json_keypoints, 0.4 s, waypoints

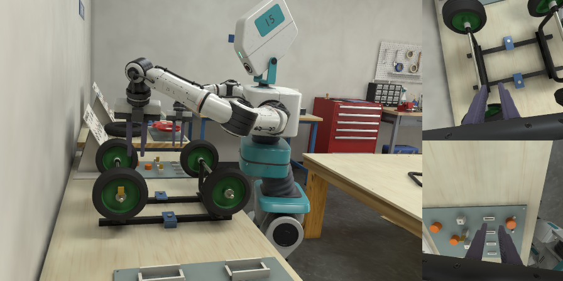R 435 -310 95, -3 30 -95, -99 -10 0, 27. L 485 409 236, 7 -27 -96, -98 -22 -1, 27. Base. Camera 244 1498 533, 1 -98 -22, -100 -3 8
{"right": {"points": [438.5, -347.0, 209.3, 458.3, -308.0, 95.2, 411.8, -312.9, 95.0]}, "left": {"points": [476.5, 440.8, 351.0, 461.9, 403.6, 235.5, 507.5, 413.7, 235.9]}, "base": [0.0, 0.0, 0.000]}

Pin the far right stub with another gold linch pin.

{"right": {"points": [438.4, -346.7, 210.2, 458.2, -307.7, 96.1, 411.7, -312.6, 95.9]}, "left": {"points": [474.2, 344.1, 307.9, 456.2, 304.3, 193.7, 502.4, 311.4, 193.5]}, "base": [-0.1, 0.0, 0.000]}
